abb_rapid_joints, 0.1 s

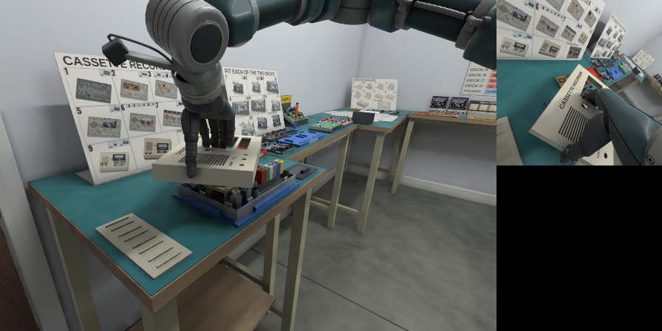R joints 114 9 -112 99 84 -98 138, 523 21 112, 5 -1 -100, 60 -80 3, 96, tips 16 -12 123, 21 110 121, 4 107 125, -13 108 121, -28 102 103. Torso joints 554. Base. Camera 180 279 253, 62 -70 -34, -74 -67 3
MoveAbsJ [114.1,8.9,-112.0,98.9,83.9,-97.5,138.3], vmax, fine, tool0;
g_MoveTo 96.0;
Set_thumb [15.9,-11.8,122.7];
Set_index [20.9,109.9,121.5];
Set_middle [4.0,106.6,125.0];
Set_ring [-12.7,108.3,121.1];
Set_little [-27.5,101.7,103.2];
Set_torso [554.3];
Set_base [0.0,0.0,0.0];

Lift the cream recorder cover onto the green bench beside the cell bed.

MoveAbsJ [114.4,8.8,-110.9,102.1,80.7,-94.5,133.5], vmax, fine, tool0;
g_MoveTo 90.1;
Set_thumb [12.5,11.3,124.7];
Set_index [21.6,89.1,126.1];
Set_middle [4.5,95.5,126.1];
Set_ring [-12.0,95.8,124.0];
Set_little [-27.6,101.7,103.2];
Set_base [0.0,-0.1,0.0];
